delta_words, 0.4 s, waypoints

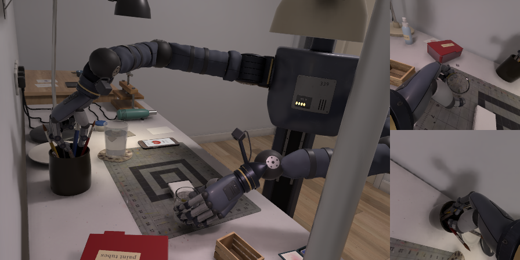R -280 318 671, 8 99 14, -91 13 -40, 18, tips 15 30 124, 24 63 125, 6 63 125, -10 41 66, -21 40 59. L 22 406 585, -72 62 32, 41 0 91, 59, tips 15 -7 124, 21 -81 125, 3 -82 125, -12 -79 121, -27 -77 109. Camera 454, 4 35 94, 99 -11 0

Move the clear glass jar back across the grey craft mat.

R right 44 up 36 near 53 tipnear 3 cw 6 tipleft 1 open 37t500478500i500522500m500522500r500500500l500499501 L right 20 up 17 near 9 open 20t500511500i500485500m500486500r500483500l500480497
